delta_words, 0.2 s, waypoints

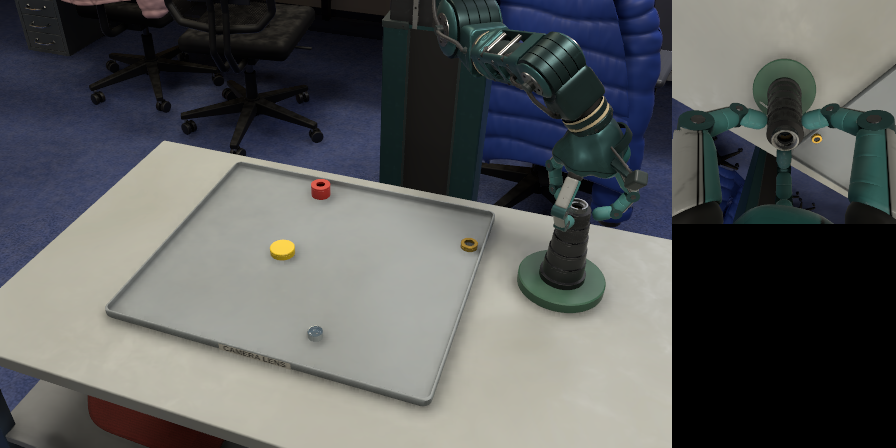R 336 625 840, 0 100 0, -99 0 17, 44, tips 0 -30 136, 26 15 135, -26 15 136. Base. Camera 755, -1 60 80, 100 1 0

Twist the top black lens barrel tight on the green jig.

R up 1 near 1 ccw 29 close 4t500504500i499499501m503498500 B500500500
